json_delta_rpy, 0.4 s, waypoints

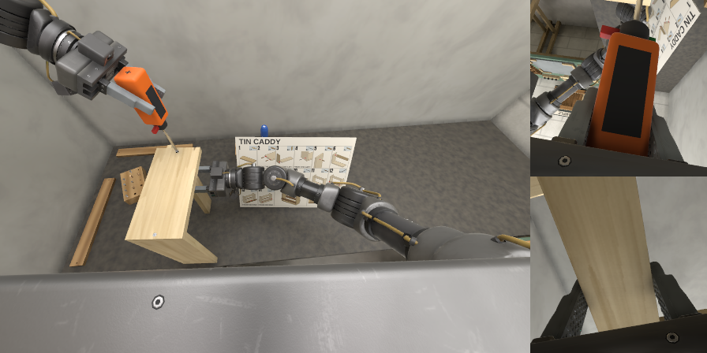R 447 231 226, 0 100 0, -100 0 0, 60. L 459 211 517, -12 -75 -65, 99 -16 0, 42. Base. Camera 116 -3 764, 53 -2 -85, -3 -100 0

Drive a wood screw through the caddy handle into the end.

{"right": {"position": {"x": 0.2, "y": 0.2, "z": -0.1}, "rotation": {"roll": 0.0, "pitch": 0.0, "yaw": 0.9}, "grip": 0.45}, "left": {"position": {"x": 0.3, "y": 0.0, "z": -11.3}, "rotation": {"roll": 0.3, "pitch": 0.0, "yaw": -0.8}, "grip": 0.29}, "base": {"forward": -0.1, "left": 0.0, "turn_left": 0.0}}
